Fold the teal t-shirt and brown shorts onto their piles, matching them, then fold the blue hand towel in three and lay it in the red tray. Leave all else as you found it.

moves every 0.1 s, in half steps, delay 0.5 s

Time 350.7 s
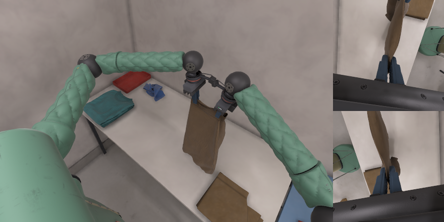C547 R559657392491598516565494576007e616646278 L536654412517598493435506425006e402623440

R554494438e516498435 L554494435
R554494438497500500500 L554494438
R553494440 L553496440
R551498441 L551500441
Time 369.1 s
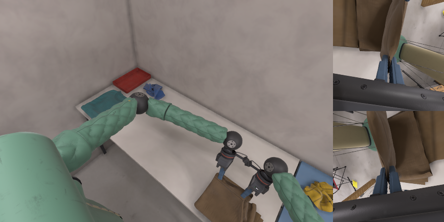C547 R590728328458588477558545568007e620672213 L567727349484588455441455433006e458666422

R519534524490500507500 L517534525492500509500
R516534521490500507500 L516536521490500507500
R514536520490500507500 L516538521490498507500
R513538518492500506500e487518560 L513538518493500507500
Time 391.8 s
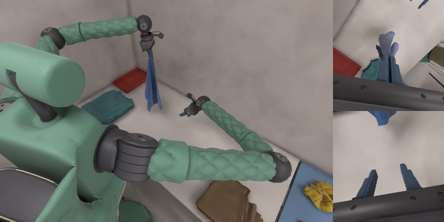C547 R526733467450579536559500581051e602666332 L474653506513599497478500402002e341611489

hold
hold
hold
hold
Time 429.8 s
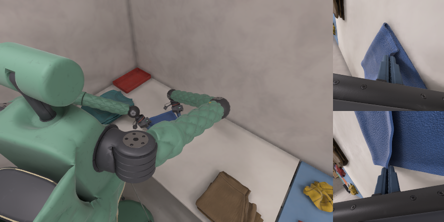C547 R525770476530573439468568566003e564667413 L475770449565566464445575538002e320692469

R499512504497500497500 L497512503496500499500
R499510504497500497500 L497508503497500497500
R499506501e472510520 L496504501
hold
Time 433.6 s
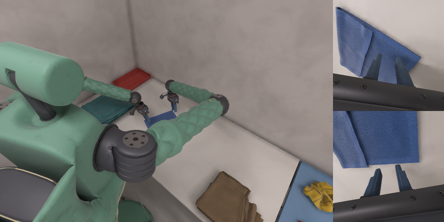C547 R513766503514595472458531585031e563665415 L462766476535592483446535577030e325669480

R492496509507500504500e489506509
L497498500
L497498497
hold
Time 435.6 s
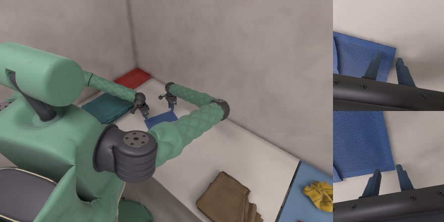C547 R506773512502600495456505590035e564670412 L457773486512599500456505589034e336663485

hold
hold
R500500497500500500495 L499500499500500500495
R500500494500500500489 L501500496500500500490
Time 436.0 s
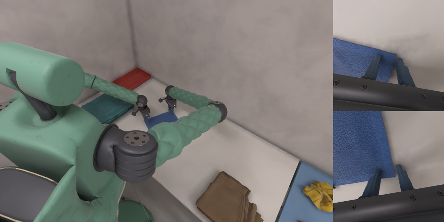C547 R506780512502600495456505590035e562674412 L457780486508600498456505590034e340666484

R501498493 L500500494
R501500493500500500494 L500500494501500499493
R501500493 L500500494
R501500493500500500494 L500500494500500500494
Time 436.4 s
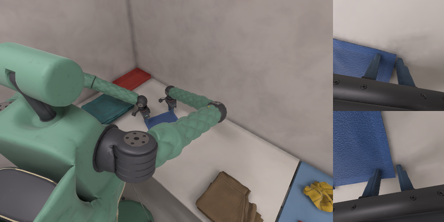C547 R506780512502600495456505590035e561674412 L457780486508600498456505590034e340666484

R503500491 L501500493
R503500491501500499494e490502507 L501500493500500500494
R503500491501500499494 L503500491500500500494
R503500491 L501502490
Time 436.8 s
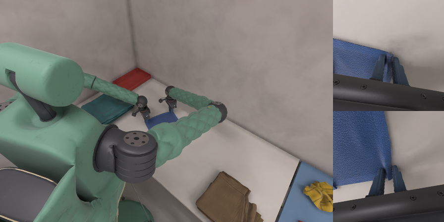C547 R506780512502600495456506590018e562674412 L457780485509600499456505590017e340667484

R501500493
hold
R499500496500500500490 L500500497500500500490
hold
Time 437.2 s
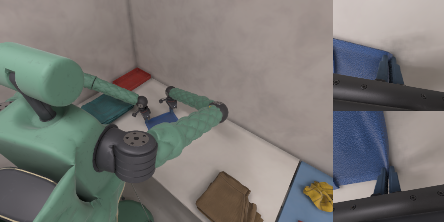C547 R507780510503600495456505590005e563674411 L458780484509600498456505590005e340667484

hold
hold
hold
hold
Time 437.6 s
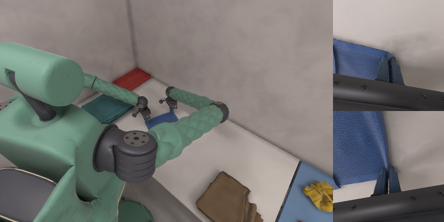C547 R508780510503600495456505590005e563673411 L458780484509600498456505590004e340667484

R501488496 L499490496500500497500
R501476493497500500500 L500476494500500494500
R504462490 L501462490500500494500e494488503
R507452484499500499500 L503454486501500496500e494478506
R508452480503500500500 L505454480504500499500
R509454476506500503500 L508456477507500501500
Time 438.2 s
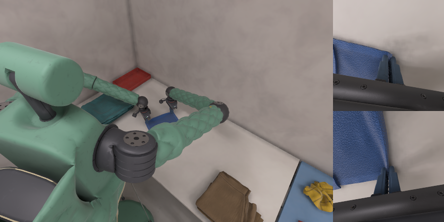C547 R508780510503600495456506590004e563673411 L458780484508600498456506590004e341667484

R512458473506500503500 L512458473507500504500
R511462472507500504500 L515462470507500504500
R512466470509500506500 L514466469509500506500
R515468467511500505500e532488464 L512468467511500505500
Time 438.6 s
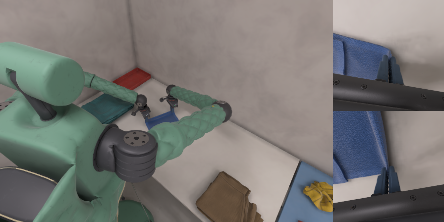C547 R509774508503600494456507590004e567670409 L459773482512599498456507589004e338663485

R515468464513500507500e533488460 L514468466514500508500
R514470466514500508500 L515470464514500508500
R515474464517500508500 L516474463516500507500
R515480462517500508500 L515482462517500508500
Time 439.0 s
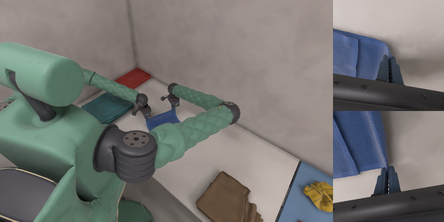C547 R511765502501600499456502590004e575666402 L461765477510599503456502590004e340659486

R516486460517498508500 L516488460519500510500
R516494460517498508500 L518494462519500510500
R516498460519500510500 L516498460519500510500
R516496460520500511500 L516498457519500510500
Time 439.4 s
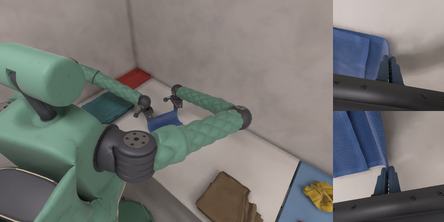C547 R515758495496600508456491590004e584662390 L465758469505599513456491589004e348655488

R516496460519500510500 L516496460519500510500
R518498459519500510500 L516498460521500510500
R516506460519500510500 L516506460521500510500
R515510462520500508500 L516512460519500510500
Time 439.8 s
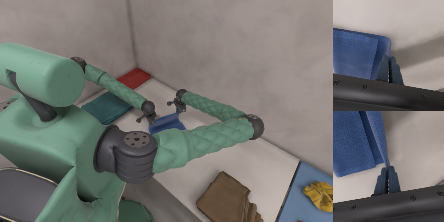C547 R519756487490597521457477587004e592661376 L469756461499597526457477587004e360654488

R515516464519500510500 L515518464517500508500
R515520467519500510500 L514520466517500508500
R512524467517500508500 L512524467517500508500
R512528467517500508500 L512526470517500508500
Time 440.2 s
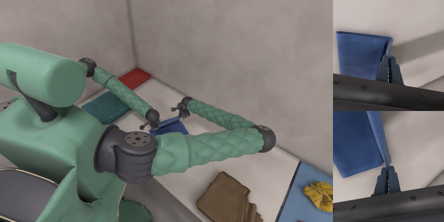C547 R523756478483593534459462583004e598661360 L473756453493592539459462583004e376655487

R511530469517500508500 L512530470517500508500
R509530473516500507500 L509530473516500507500
R507524481511500505500 L505524480511500505500
R503516489510500504500 L503516489507500504500
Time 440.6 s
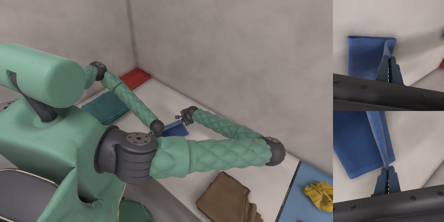C547 R527760470477586546462448577004e601662346 L477760444487585551462448577004e391659482

R497508494 L500508494
hold
hold
hold
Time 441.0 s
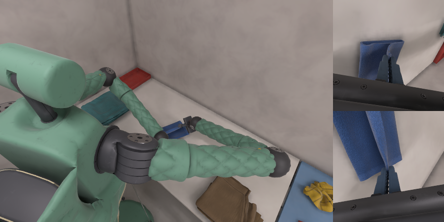C547 R530767464472578556465438570004e602665336 L480767438482577561466437570004e404665476

hold
hold
hold
R497494500 L497496500
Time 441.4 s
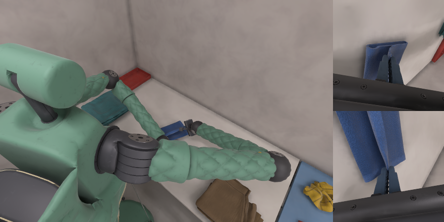C547 R531770462471575559466434567004e602667334 L481770437481575563467434568004e408668474

hold
R496496499
hold
hold
hold
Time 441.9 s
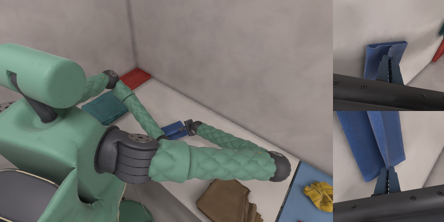C547 R531770462471575559466434568004e602667334 L481769437481575563467435568004e408668474

R499500496501500501500 L499500496504500501500
R500504492504500501500 L500504494
R501510490506500503500 L501508490506500503500
R501512487507500504500 L501512487507500504500
R501512487509500503500 L503512486507500504500
R503510489509500503500 L503512489507500504500
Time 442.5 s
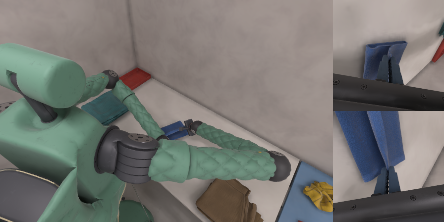C547 R531769463471575559466434568004e602667334 L481769437481575563467435568004e408668474

R501508490506500503500 L500510492506500503500
R500504492503500503500 L500504494504500501500
R499500496 L499500496
R497498497503502500500
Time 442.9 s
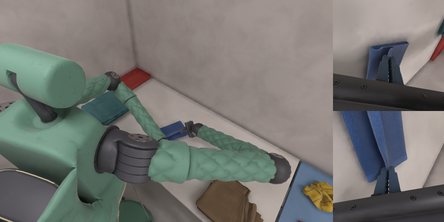C547 R532772461469573561468432565004e602668332 L482772435479572566468431565004e411670472

hold
R497498497
hold
hold
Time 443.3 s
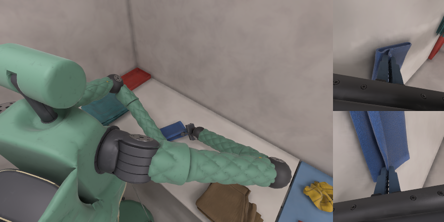C547 R533774459468570564469428563004e601670329 L482774434478569569470428562004e415672469

R496496501500500500510 L497496500500500500510
R496494501500500500512 L496494501500500500512
R496492501 L496494501
R494494500500500500508 L496494501501500499512
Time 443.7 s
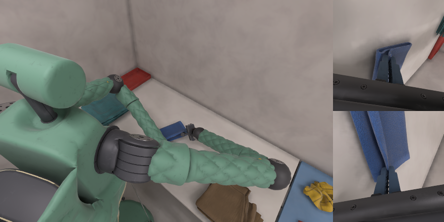C547 R533774459468569565469428562004e601671328 L482774433478569569470428562004e415672469

R494494500 L499494501
L499494501
R496496499
R497496497
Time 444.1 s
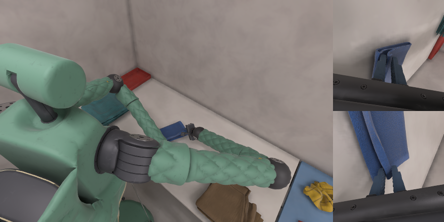C547 R533774460468569565469428562016e601670328 L482774434478569569470428563016e415672469

R500496489 L501496490
R504494482 L505494480
R511492472 L511492472
R512490464 L514490466
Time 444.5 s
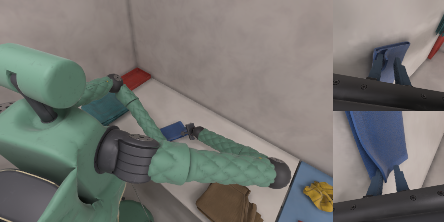C547 R533773460468569565470428562024e601670329 L482773434478569569469428562024e414671470

R511488466497500497500 L512488467497500500500
R509484473494500494505 L509484473493500496505
R501482484488502489500 L504482484487500490500
R498482490483504483509 L501482493483502486508
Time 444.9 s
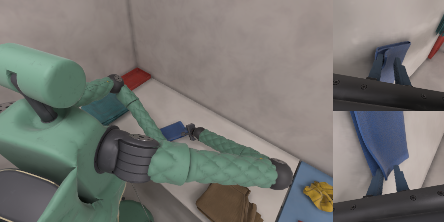C547 R534773458468569565470428562024e602669327 L483773432478569569469428562024e416672469

R496480496481504482500 L499482499480502483500
R499482496481506482504 L499482496479502485504
R498484493481506479500 L500484494480502486500
R497488494481504479504e498498540 L501488496481502485504
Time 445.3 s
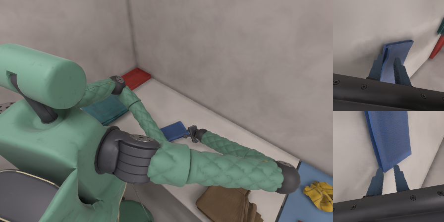C547 R537770451470572563468431565029e603664322 L486770425480572566468431565024e418673467

R493490499480504481500 L501490501480504483500
R487492504481506482503 L502492510479504485504
R482496507481506482500 L500494517479502485500
R479496507481504482500 L500496520479502485500
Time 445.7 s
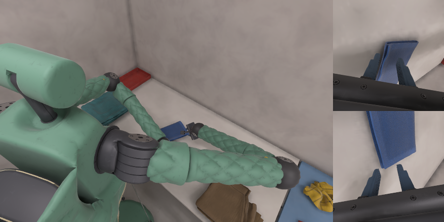C547 R537767450484583553462445575037e604662325 L487767425489583555462446575036e409671472

R482494507484504485500 L500496517484502488500
R487494504491502489500 L500496511489502492500
R492496500496500493500
R497496497499500499503 L499498499
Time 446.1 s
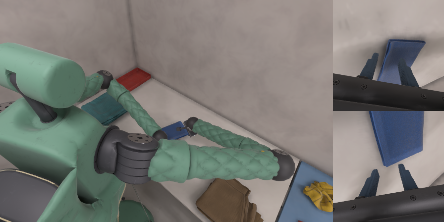C547 R536766451498592540458463583044e603662333 L488765426500591541459463583044e398670477

R499496499
hold
hold
hold
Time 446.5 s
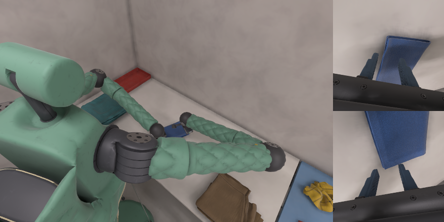C547 R532765452508595531457475587044e601666343 L488765430508595530457476587044e387670480

hold
hold
hold
R496504499497500500497 L496504501499500499500
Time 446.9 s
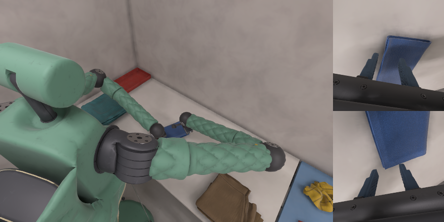C547 R533765452508595531457475587047e601666344 L488765430508595530457476587044e386670480

R494512500494500500496 L493512504496500499500
R492520503493500499500 L492520506493498502500
R493526504492500500495 L492526506490498502497
R496530501490500502500 L492530506489500500500
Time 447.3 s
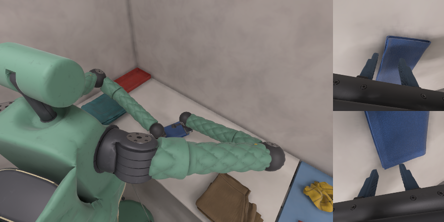C547 R532765452508595531457476587047e601666344 L488765430508595530457476587044e386670480

R494530500490498502500 L493530502490500499500
R496528499492498500500 L496530501493498502500
R497528497494500500500 L496528501496498501500
R499524499497500500500 L496522499497500500500
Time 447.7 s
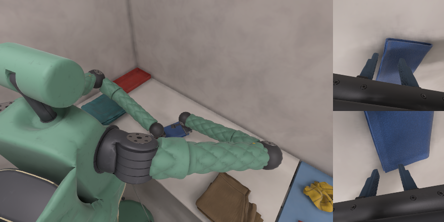C547 R531769453508596527457479588041e600667346 L487769431507596527457479588044e384671480

R496514499 L497516497497500500500
hold
R499500499
hold
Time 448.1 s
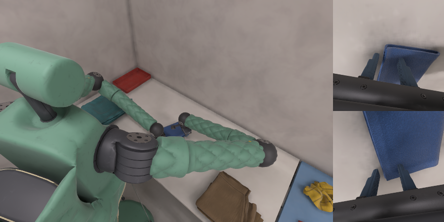C547 R531776454507598520456485589041e598670350 L486776432507598520456485589041e381675480

hold
R497500500497500500495 L496500501500500500494
R497500503497500500489 L496500501500500500489
R497498503 L494500503
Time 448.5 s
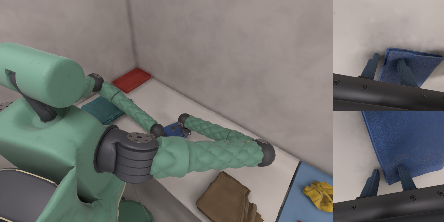C547 R531779454506598519456485589041e597672352 L486779432506598519456486589041e381678479

R496500501500500500495 L496500504499500499491
R497500503
R497500503500500500494 L496500501500500500494
R497500503 L496502504
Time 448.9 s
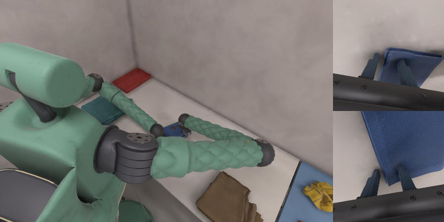C547 R531779454506598519456486589030e597672352 L486779432506598519456485589041e381677479

R496500501500500497495 L496502504500500500494
R494500503 L494502503
R496502504500500500493 L493504504499500499493
R494500506500500500493 L492502506500500500493
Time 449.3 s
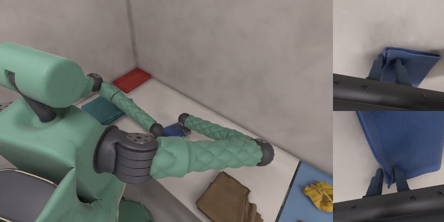C547 R530779455506598519456485589019e596673353 L486779433506598519456486589020e380677479

R494502506 L490504507
hold
R497502503
R499502501
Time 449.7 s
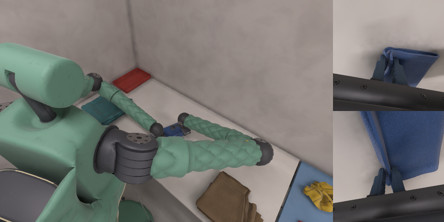C547 R530779456506598519456486589009e596673354 L485779434506598519456486589009e380677479

hold
hold
hold
R499488501 L494490503
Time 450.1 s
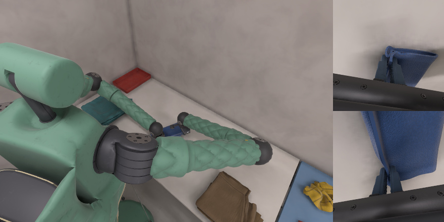C547 R529779457506598519456486589009e596673355 L485779435507598519456486589008e379676480

R499470504503500500500 L494472506501500501500
R500452508504500501500 L497454509504500501500
R502438513506500500500e510474501 L502440510506500503500
R509432517 L506434514504500501500
R513436521503502497500 L512438517503500497500
R517440525 L517440525
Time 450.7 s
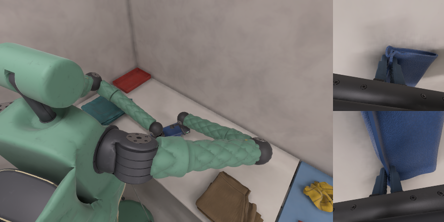C547 R529778457506598519456486589008e596673355 L485778436506598519456486589008e378676480

R520446528501500499500 L519446529501502499500
R525448529501500496500 L523446531501502499500
R527448529 L527450526500500497500
R533450523 L533452523501500496500
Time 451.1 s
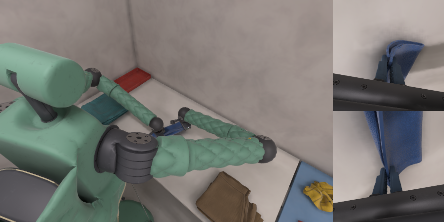C547 R530767460506597522456483588008e598668354 L485767438505597522456483588008e379669483

R541452521500500497500 L539452521
R544458518501500496500 L543458516500500497500
R546460516 L547460515500500497500
R548466516500502497500e503484503 L548466516500500497500
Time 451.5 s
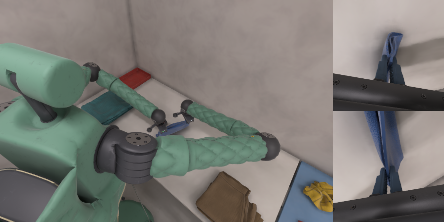C547 R535755466508597523456483588008e599663354 L490755445508597523457483588008e379661485

R553470518501502496500e502482507 L551470516
R555474517 L554476519500502497500
R557478516500502497500 L554480519
R557480516500502497500 L557480516501502496500
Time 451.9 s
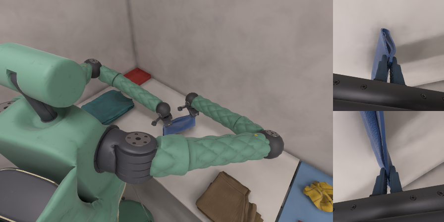C547 R544745471510597523456483588008e601658353 L499745449510597523456484588008e383655485

R558484515500502497500 L557482516501504496500
R558486515501502496500 L558486515
R557486513501504496500 L557486516501502499500
R561488512 L557488513500502497500
